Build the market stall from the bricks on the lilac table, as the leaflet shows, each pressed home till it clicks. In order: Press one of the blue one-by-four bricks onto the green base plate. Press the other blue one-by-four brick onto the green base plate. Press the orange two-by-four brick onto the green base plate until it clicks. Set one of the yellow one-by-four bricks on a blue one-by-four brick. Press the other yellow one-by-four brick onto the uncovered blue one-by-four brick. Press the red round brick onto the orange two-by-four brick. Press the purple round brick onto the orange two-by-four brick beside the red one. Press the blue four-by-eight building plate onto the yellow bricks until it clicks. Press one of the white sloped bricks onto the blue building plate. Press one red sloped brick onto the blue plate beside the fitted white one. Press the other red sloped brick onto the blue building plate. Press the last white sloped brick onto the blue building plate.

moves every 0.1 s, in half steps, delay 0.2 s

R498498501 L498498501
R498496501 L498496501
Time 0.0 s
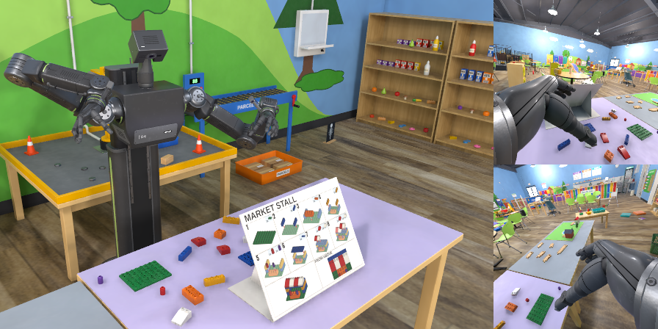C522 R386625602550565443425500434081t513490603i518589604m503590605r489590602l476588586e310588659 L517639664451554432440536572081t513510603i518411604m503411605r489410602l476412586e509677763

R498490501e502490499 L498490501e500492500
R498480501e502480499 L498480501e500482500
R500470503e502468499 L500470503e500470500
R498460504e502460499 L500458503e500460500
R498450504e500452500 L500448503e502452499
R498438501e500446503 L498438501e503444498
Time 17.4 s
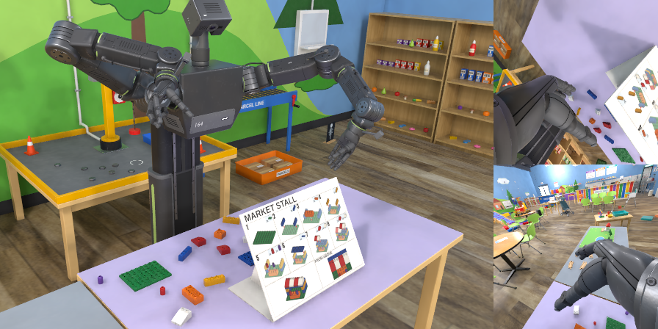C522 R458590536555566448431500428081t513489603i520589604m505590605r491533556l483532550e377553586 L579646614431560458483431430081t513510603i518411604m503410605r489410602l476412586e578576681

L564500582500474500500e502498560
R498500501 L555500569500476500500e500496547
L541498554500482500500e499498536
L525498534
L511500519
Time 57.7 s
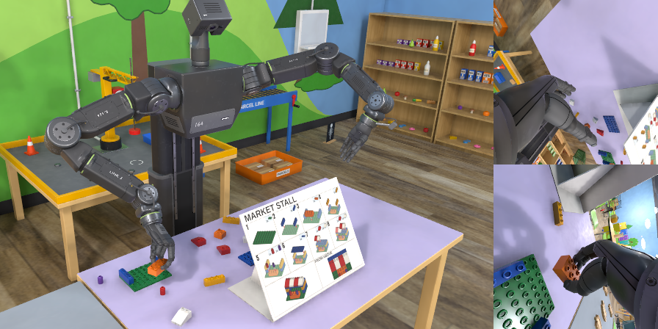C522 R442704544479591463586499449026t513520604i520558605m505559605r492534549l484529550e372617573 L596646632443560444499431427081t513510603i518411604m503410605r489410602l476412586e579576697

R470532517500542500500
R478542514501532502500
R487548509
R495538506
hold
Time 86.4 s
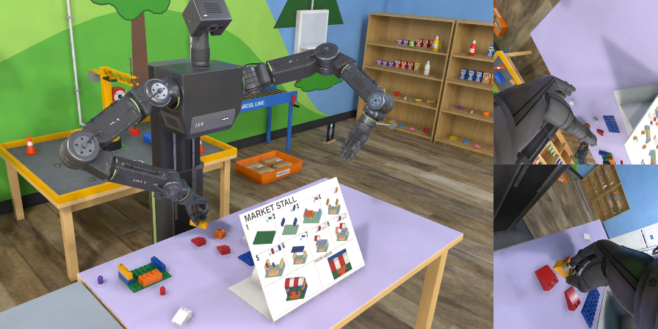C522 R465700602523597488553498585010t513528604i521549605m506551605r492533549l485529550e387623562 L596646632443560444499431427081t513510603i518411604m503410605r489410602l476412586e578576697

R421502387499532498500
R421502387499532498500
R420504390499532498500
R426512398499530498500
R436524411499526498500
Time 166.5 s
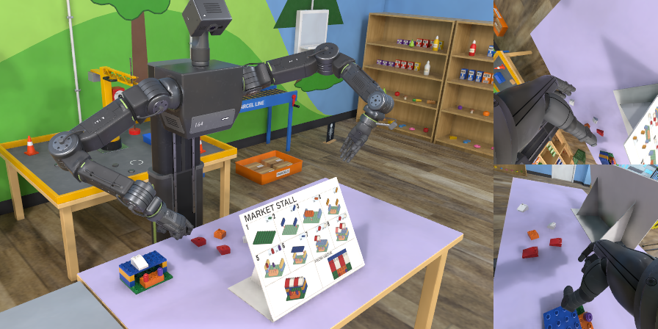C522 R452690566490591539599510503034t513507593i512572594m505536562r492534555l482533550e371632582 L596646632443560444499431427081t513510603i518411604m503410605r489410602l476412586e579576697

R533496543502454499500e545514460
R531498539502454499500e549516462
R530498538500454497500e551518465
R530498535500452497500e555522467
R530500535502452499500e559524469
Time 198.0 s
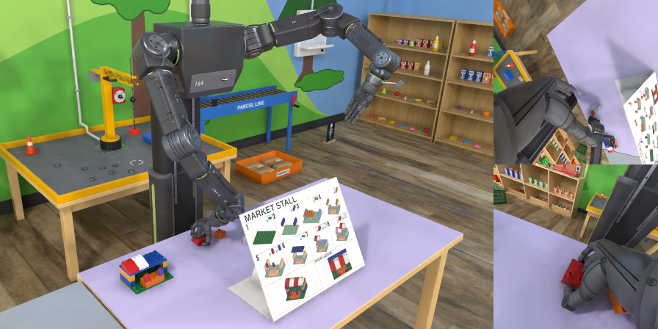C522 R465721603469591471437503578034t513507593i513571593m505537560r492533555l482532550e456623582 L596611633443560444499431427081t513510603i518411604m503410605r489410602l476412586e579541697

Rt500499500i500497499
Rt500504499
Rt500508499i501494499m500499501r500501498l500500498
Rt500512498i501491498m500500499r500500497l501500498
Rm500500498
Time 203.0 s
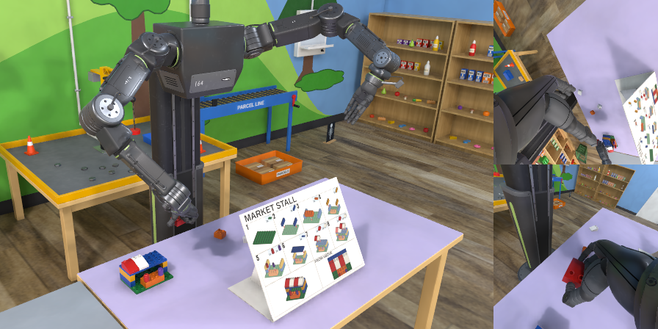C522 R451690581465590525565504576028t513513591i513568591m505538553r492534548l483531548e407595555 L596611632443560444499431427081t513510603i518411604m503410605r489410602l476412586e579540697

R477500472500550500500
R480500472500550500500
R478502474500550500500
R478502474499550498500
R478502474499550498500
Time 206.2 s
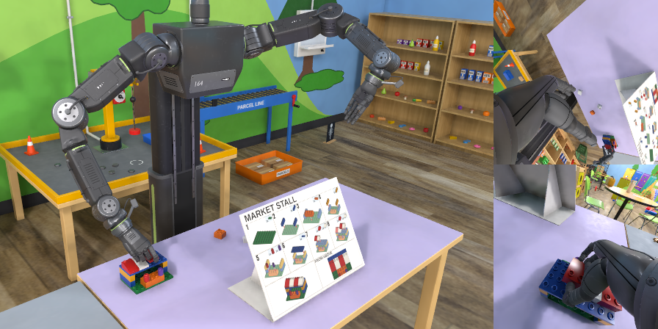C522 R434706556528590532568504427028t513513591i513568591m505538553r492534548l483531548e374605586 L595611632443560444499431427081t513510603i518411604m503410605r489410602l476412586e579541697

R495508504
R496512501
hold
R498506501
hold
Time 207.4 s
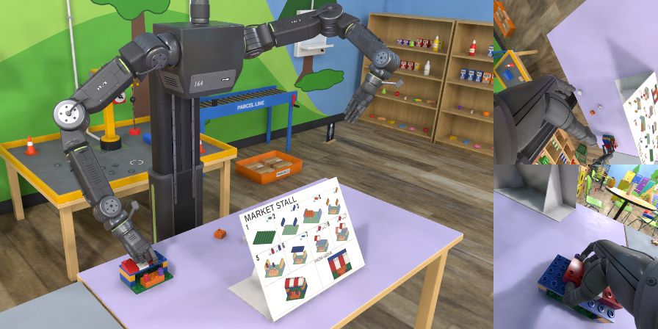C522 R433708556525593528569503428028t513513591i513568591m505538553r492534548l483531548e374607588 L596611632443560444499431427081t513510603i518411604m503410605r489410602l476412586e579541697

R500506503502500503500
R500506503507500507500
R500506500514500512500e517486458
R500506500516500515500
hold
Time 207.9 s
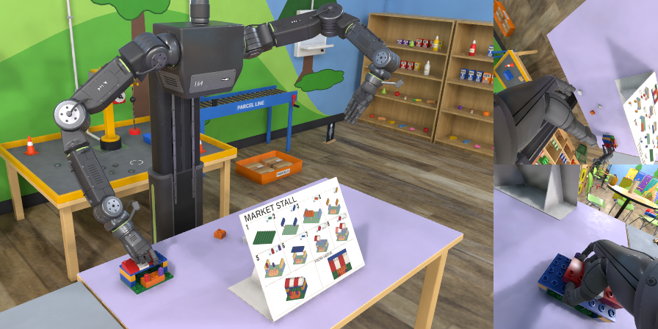C522 R434708556522593530570507428027t513513591i513568591m505538553r492534548l483531548e375607588 L595611632443560444499431427081t513510603i518411604m503410605r489410602l476412586e579541697

R497506500507500507500l500499501
hold
hold
Rl501499501
hold
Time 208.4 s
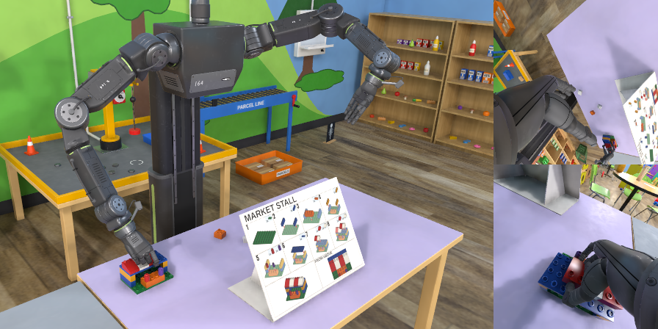C522 R433708556517592536569515429028t513513591i513568591m505538553r492534548l483530549e377604581 L596611633443560444499431427081t513510603i518411604m503410605r489410602l476412586e579541697

R498504501t500504500i500497500
R498498501t499500500i500499500l500501499
R498496501t499499500i500501500
R498494501t499499500i500501501
R498484501t500498500i500502502
R498470501t500497501i500503503
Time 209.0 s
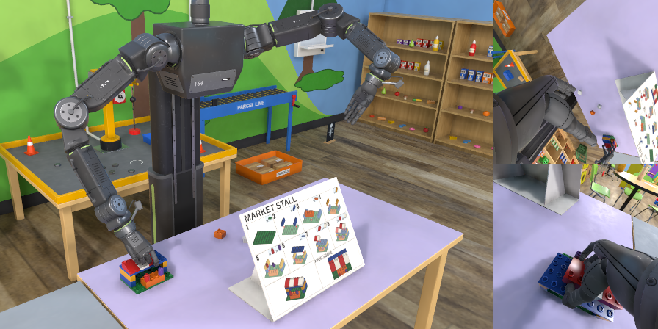C522 R433708556516592536569516429030t512511591i513569591m505538553r492534548l483530548e377603581 L596611632443560444499431427081t513510603i518411604m503410605r489410602l476412586e579541697

R503460498i500502503
R512460486t501498502i500500501m500499503r500500502l500501501
R523472474m500500505r500499503l500501500
R532488462t500499500m500500505l500501500
R529506465m500500505r500499505l500501500
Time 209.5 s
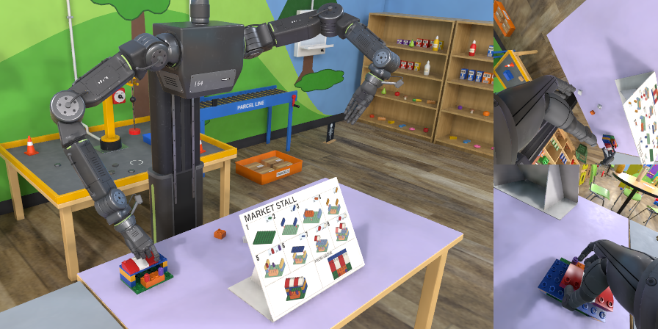C522 R435702555517592536569516429034t513508593i513572594m505538554r492534549l483531549e376598577 L595611632443560444499431427081t513510603i518411604m503410605r489410602l476412586e579541697

R520524476i499500500m500499504l500501501
R507532490m500499504r499500503l500501501
R502534499
R498530501r500500501
R498528504t501499501
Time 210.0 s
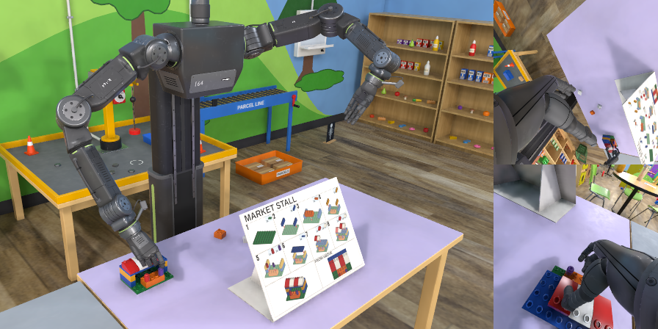C522 R439705549517592537569516429034t513507593i512571594m505537561r492533554l482532550e381601574 L596611632443560444499431427081t513510603i518411604m503410605r489410602l476412586e579541697

R499526506
R499522506
R502512506t496499502
R508498504e502498496
R508494501t493499502e500494493
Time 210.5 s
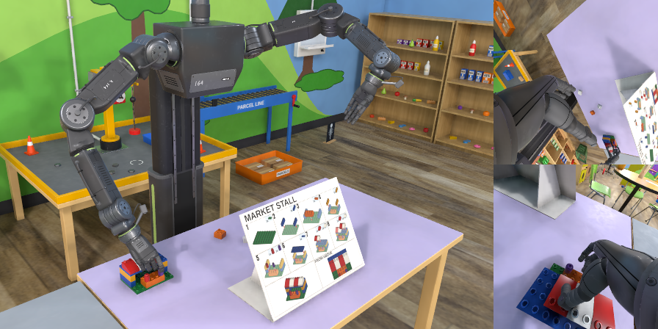C522 R439707548516591538569517429034t518507591i512571594m505537562r492533555l482532550e383604575 L596611633443560444499431427081t513510603i518411604m503410605r489410602l476412586e579541697

R510496497
R508504497t494499502
R503512500
R500518503t497500501
R498524504
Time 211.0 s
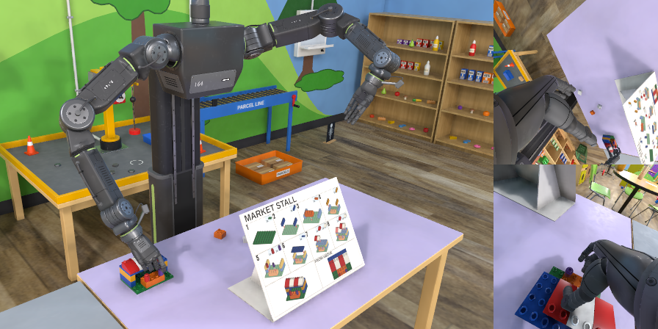C522 R440707547516592537569516429035t513506593i512571594m505537562r492533555l482532550e383603573 L596611632443560444499431427081t513510603i518411604m503410605r489410602l476412586e579541697

R501524504
Rt495500502
R502514503
R507500503
R509488499
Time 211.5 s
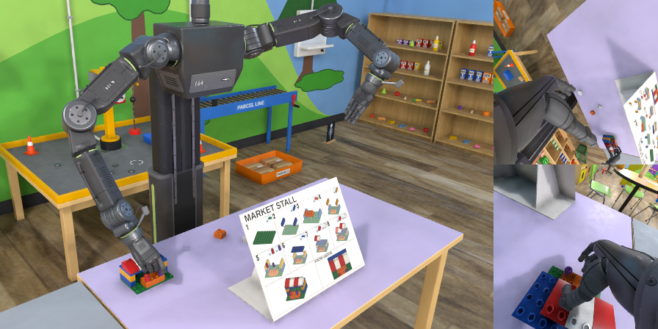C522 R440708547515591538568518429034t516507592i512571594m505537562r492533555l482532550e384604574 L596611633443560444499431428081t513510603i518411604m503410605r489410602l476412586e579541697

R510478497
R506476498
R503480500t500500499
Rt502500499
hold
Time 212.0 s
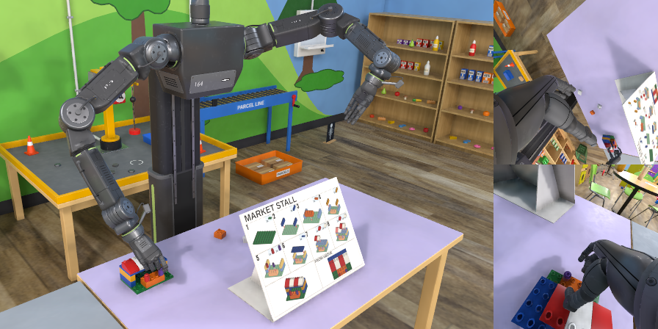C522 R441705546516592537569516429034t510507594i512571594m505537562r492533555l482532550e384602572 L596611632443560444499431427081t513510603i518411604m503410605r489410602l476412586e578541697

Rt502500500
hold
R497500502
R488504511
R481512521
R481520521
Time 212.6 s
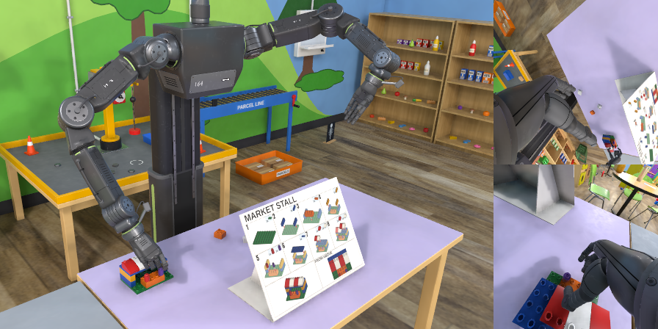C522 R442704546517592536569516429034t513507593i512571594m505537562r492533555l482532550e383601572 L596611632443560444499431427081t513510603i518411604m503410605r489410602l476412586e579541697

R488526514
R493526507
R496528505r500501501
R499526506
R502522506t496499502
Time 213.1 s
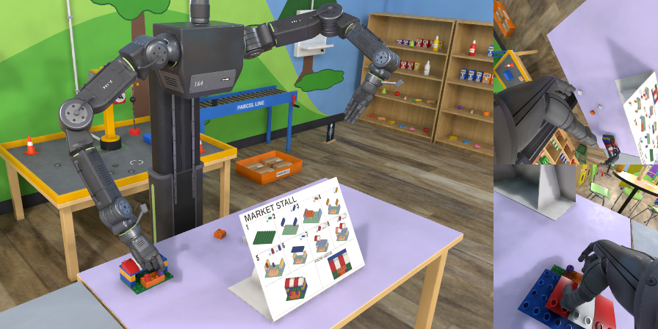C522 R439707548517592537569516429034t515508592i512571594m505537562r492533555l482532550e382603575 L595611633443560444499431427081t513510603i518411604m503410605r489410602l476412586e579541697

R506508505t494499502
R510496503t492499502
R511494502t492498502
R509500499t492499502
R504510499
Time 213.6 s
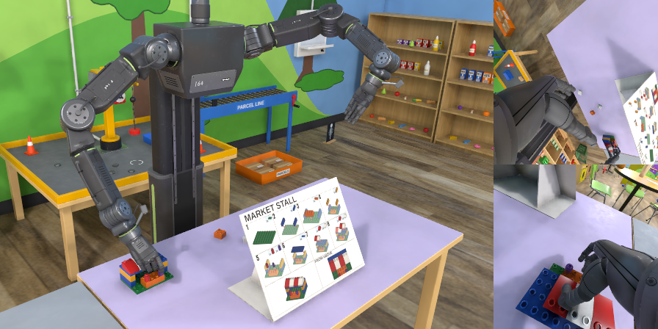C522 R439707548515591538568518429034t517507592i512571594m505537562r492534556l482532550e383603574 L596611633443560444499431427081t513510603i518411604m503410605r489410602l476412586e579541697

R503518500
R501524502
R500526503
R500526503
R502522506
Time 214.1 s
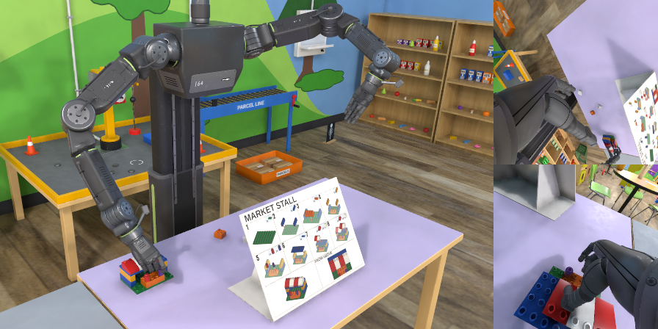C522 R440708547516592537568517429034t514507592i512571594m505537562r492534556l482532550e384604574 L596611633443560444499431428081t513510603i518411604m503410605r489410602l476412586e579541697

R505508504t492499502
R508494501t491499503
R512484499
R509476496
R506478498t496500501
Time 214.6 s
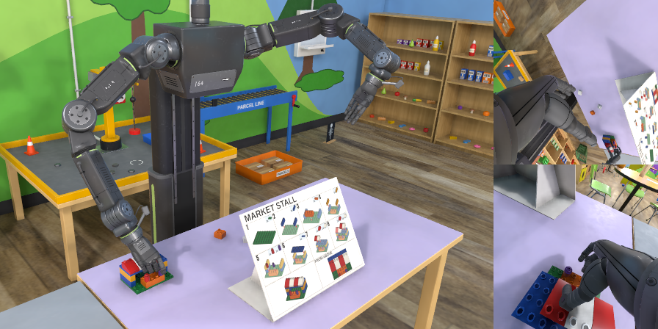C522 R440708547515591538568518429035t515507592i512571594m505537562r492534556l482532550e384604573 L596611633442560444499431427081t513510603i518411604m503410605r489410602l476412586e579541697

Rt502500499
Rt504501499
hold
Rt502501499
hold
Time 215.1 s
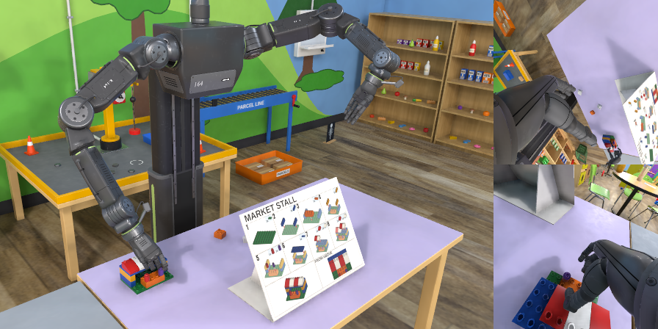C522 R442704546516592536569516429035t510506594i512571594m505537562r492534556l482532550e383601572 L595611632443560444499431427081t513510603i518411604m503410605r489410602l476412586e578541697

R495502506
R485506516
R481514521
R485524516
R491528509
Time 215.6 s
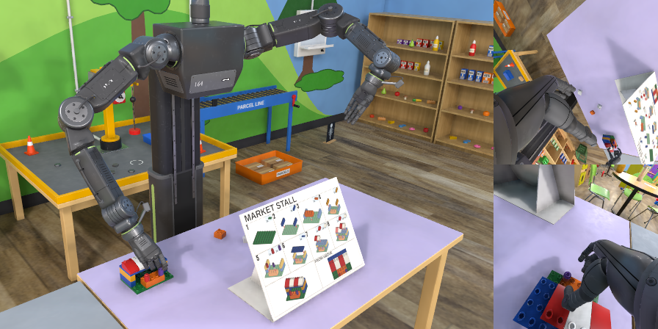C522 R441705547517592536569516429034t512507593i512571594m505537562r492534556l482532550e383602573 L596611632443560444499431427081t513510603i518411604m503410605r489410602l476412586e579541697

R496528505t501499500
R499528506t499499501
hold
R503516508t495499502
R506500505
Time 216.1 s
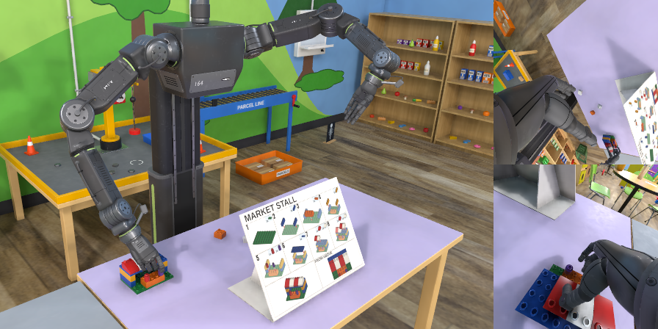C522 R439707548516592537568517429034t517508591i512571594m505537562r492534556l482532550e383604575 L596611633443560444499431428081t513510603i518411604m503410605r489410602l476412586e579541697

R510492503t493499502
R510494500t493498502
R507504500t494499502e507506503
R504514499
R501522502
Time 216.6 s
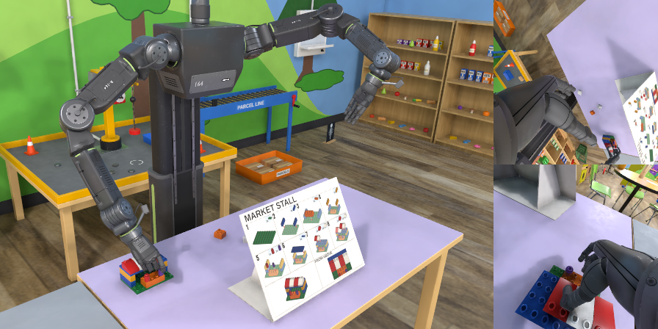C522 R440707548516591537569517429034t514507593i512571594m505537562r492534556l482532550e383603574 L596611632443560444499431427081t513510603i518411604m503410605r489410602l476412586e579541697

R501528502t496500501
R500528503
hold
R504516505t492499502
R507500503
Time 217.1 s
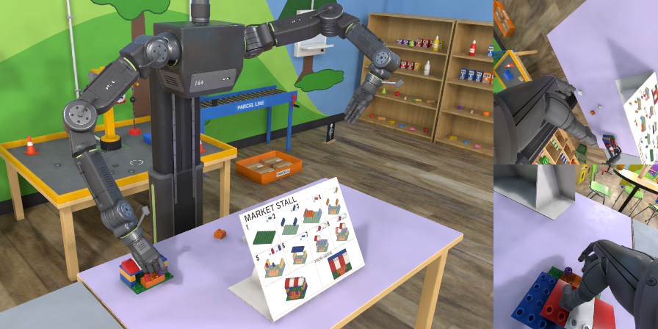C522 R440708547516591537568517429034t516507592i512571594m505537562r492534556l482532550e385605574 L596611633443560444499431428081t513510603i518411604m503410605r489410602l476412586e579540697

R510488500
R510478497t492500503
R508474497t495500502
Rt501500500
Rt503501499
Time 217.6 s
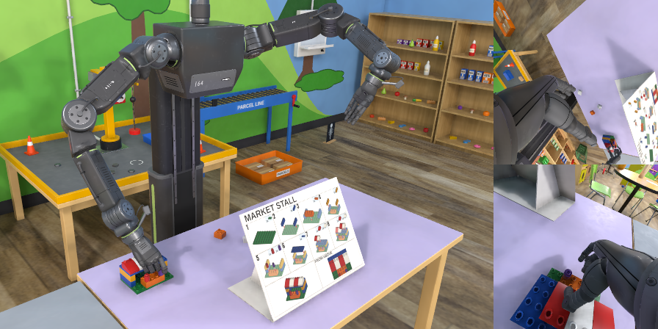C522 R441707546516591537569517429035t510506594i512571594m505537562r492534556l482532550e384603573 L596611632443560444499431427081t513510603i518411604m503410605r489410602l476412586e579541697

Rt503501498
Rt502500499
hold
R497500502
R488504514
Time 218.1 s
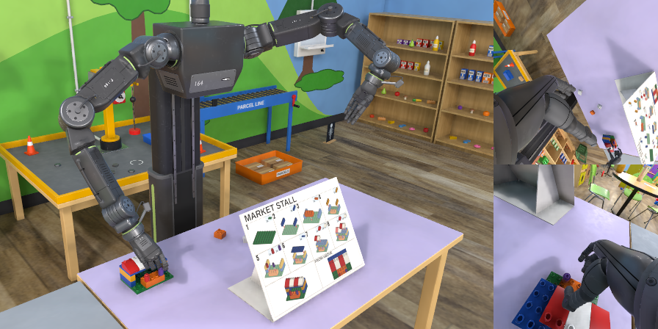C522 R442704546517592536569516429034t512507593i512571594m505537562r492534556l482532550e384601572 L596611632443560444499431427081t513510603i518411604m503410605r489410602l476412586e579540697

R478512524
R479520522
R486528515
R495530506
R497532507t500500501
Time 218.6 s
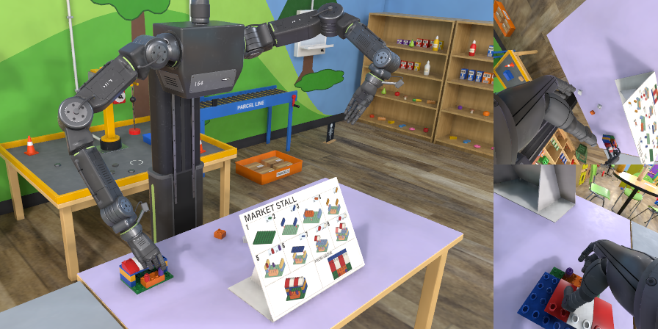C522 R440706548517592536569516429035t512507593i512571594m505537562r492534556l482532550e382602574 L596611632443560444499431427081t513510603i518411604m503410605r489410602l476412586e579540697

hold
R501526509
R506510508t494499502
R511494505
R512494503t491498503
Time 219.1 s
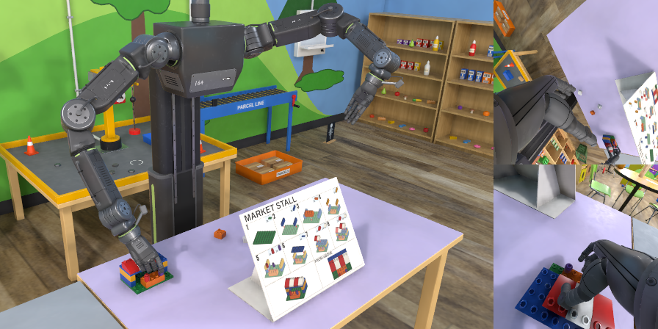C522 R438708548515591538568518429033t519508591i512571594m505537562r492534556l482532550e383604575 L596611633442560444499431428081t513510603i518411604m503410605r489410602l476412586e579540697

R510500500
R507510500t494499502
R503522500
R501528502
R500530503t494500501
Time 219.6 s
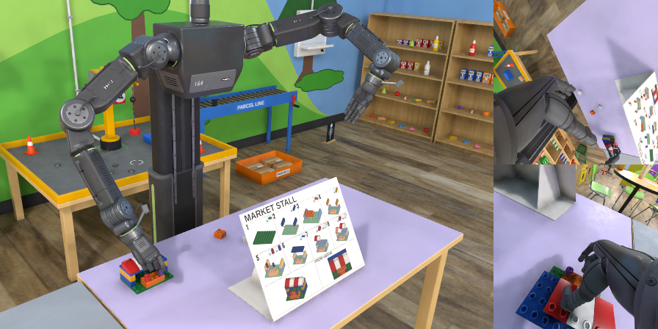C522 R440707548516591537569517429035t514506593i512571594m505537562r492534556l482532550e383603574 L596611633443560444499431427081t513510603i518411604m503410605r489410602l476412586e579541697

R501530504
R502524506t491500502
R504510505
R507494503
R512482499t489499503
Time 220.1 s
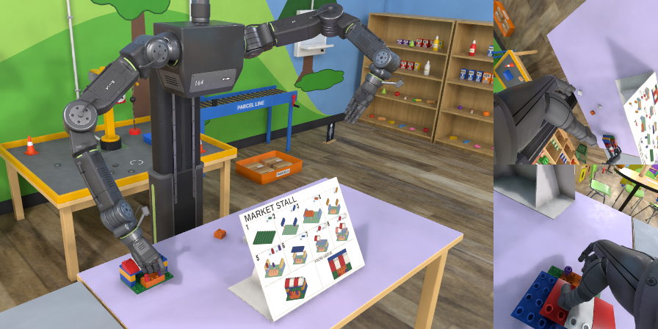C522 R440708547515591538568518429034t518507591i512571594m505537562r492534556l482532550e385605574 L596611633442560444499431428081t513510603i518411604m503410605r489410602l476412586e579541697

R509476496
R506478498
Rt502500499
Rt505501499
hold
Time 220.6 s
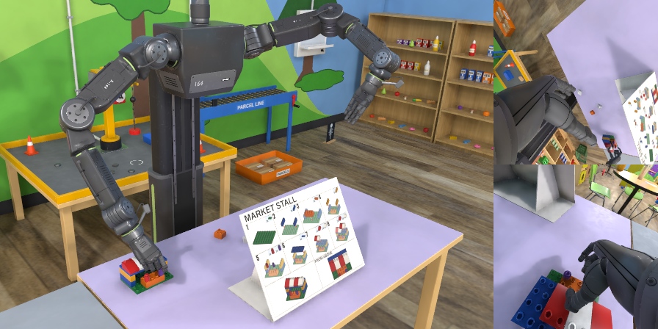C522 R441705546516592537569516429035t507506594i512571594m505537562r492534556l482532550e383602573 L595611632443560444499431427081t513510603i518411604m503410605r489410602l476412586e579541697

Rt503500499
hold
R498496501
R498492501
R498478501
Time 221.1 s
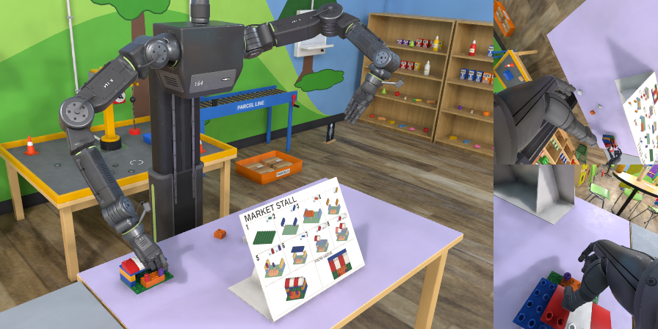C522 R442705546517592536569516429034t512507593i512571594m505537562r492534556l482532550e383602573 L596611632443560444499431427081t513510603i518411604m503410605r489410602l476412586e579540697

R500460500
R500444500
R498436501
R500444503
R500464503
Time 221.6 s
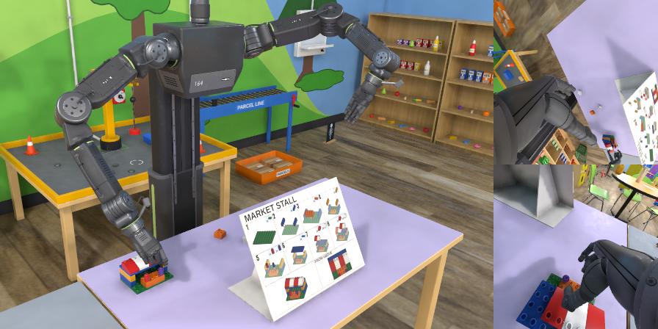C522 R442699546516592536569516429034t513507593i512571594m505537562r492534556l482532550e382596570 L596611632443560444499431427081t513510603i518411604m503410605r489410602l476412586e579540697

R500482503
hold
hold
hold
hold
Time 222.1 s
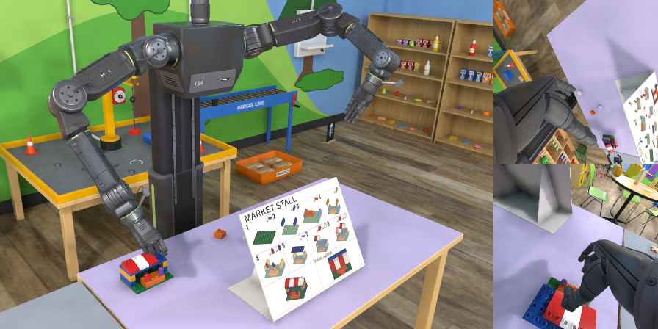C522 R442692546517592536569516429034t513507593i512571594m505537562r492534556l482532550e380589567 L596611632443560444499431427081t513510603i518411604m503410605r489410602l476412586e579540697

hold
hold
R500500503
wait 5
Re493510510
Re487516519
Re484522526
Re482528533
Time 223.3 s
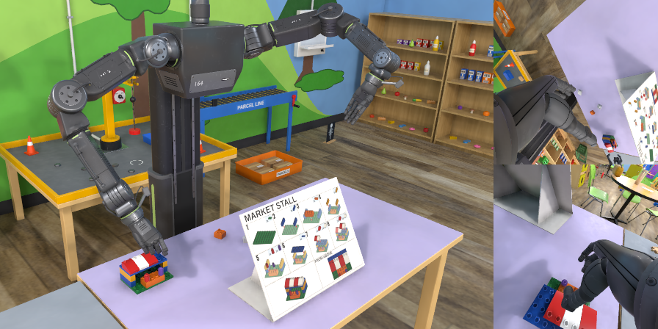C522 R442692546517592537569516429034t513507593i512571594m505537562r492534556l482532550e380589568 L596611632443560444499431427081t513510603i518411604m503410605r489410602l476412586e579541697

Re481532538
Re480538544
Re481544553
Re483554562
Re488546555
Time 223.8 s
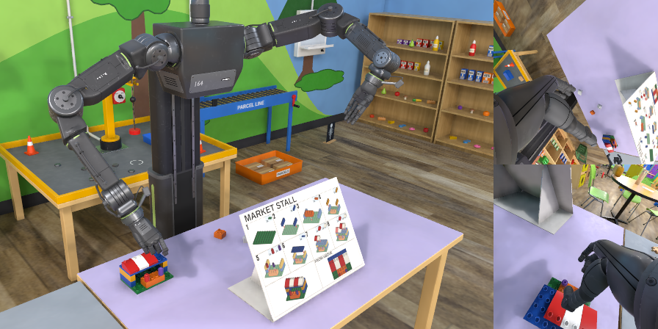C522 R442692546517592537569516429034t513507593i512571594m505537562r492534556l482532550e376594574 L595611632443560444499431427081t513510603i518411604m503410605r489410602l476412586e579541697

hold
R496498501
hold
hold
hold
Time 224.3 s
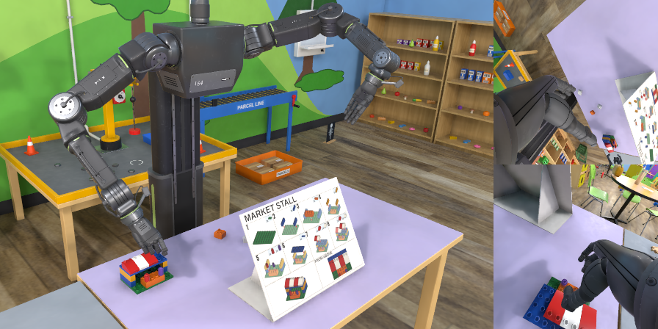C522 R442692546516592536569516429035t513507593i512571594m505537562r492534556l482532550e374602583 L595611632443560444499431427081t513510603i518411604m503410605r489410602l476412586e579540697

R500494503
R501472504
R505448511499498498500
R523446538500490497500
R546460570500482497500
R564482599501476494500
